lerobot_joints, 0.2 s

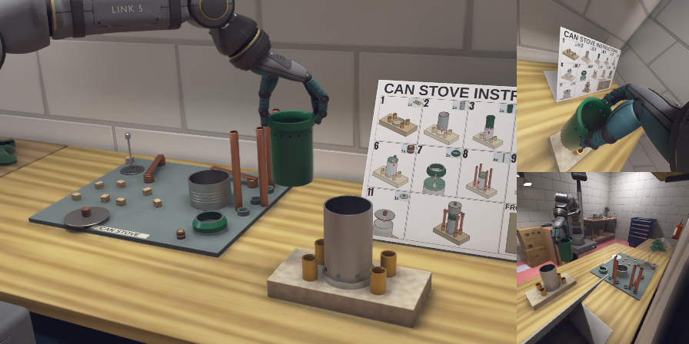R joints 39 25 -5 68 -4 48 22, 481 -387 279, 14 3 -99, 49 -87 4, 66, tips 14 0 105, 17 79 106, 3 79 105. Torso joints 525. Base. Camera -417 -787 573, 83 43 -36, 44 -90 -5
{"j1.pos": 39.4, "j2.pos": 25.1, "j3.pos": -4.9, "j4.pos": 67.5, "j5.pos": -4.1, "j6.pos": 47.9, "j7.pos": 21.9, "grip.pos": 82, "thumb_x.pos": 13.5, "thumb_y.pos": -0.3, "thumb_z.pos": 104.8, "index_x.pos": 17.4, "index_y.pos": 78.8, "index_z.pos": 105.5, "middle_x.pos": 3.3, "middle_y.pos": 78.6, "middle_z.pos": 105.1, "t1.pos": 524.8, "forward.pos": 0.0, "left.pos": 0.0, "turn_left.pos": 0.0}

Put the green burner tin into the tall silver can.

{"j1.pos": 44.8, "j2.pos": 37.6, "j3.pos": -7.0, "j4.pos": 48.1, "j5.pos": -2.0, "j6.pos": 54.9, "j7.pos": 22.1, "grip.pos": 64, "thumb_x.pos": 14.0, "thumb_y.pos": 19.1, "thumb_z.pos": 105.4, "index_x.pos": 16.6, "index_y.pos": 65.4, "index_z.pos": 106.3, "middle_x.pos": 3.2, "middle_y.pos": 72.5, "middle_z.pos": 104.5, "t1.pos": 524.8, "forward.pos": -0.1, "left.pos": -0.1, "turn_left.pos": 0.0}
